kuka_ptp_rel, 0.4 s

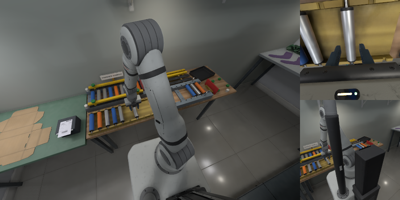R joints -18 30 127 0 23 14, 452 124 65, 0 0 -100, 6 -100 0, 45. Torso joints 522. Base. Camera -4 129 740, 59 -17 -79, -28 -96 0

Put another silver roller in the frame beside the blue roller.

PTP_REL {A1 -0.04, A2 4.41, A3 -0.12, A4 -0.02, A5 -4.29, A6 0.06}
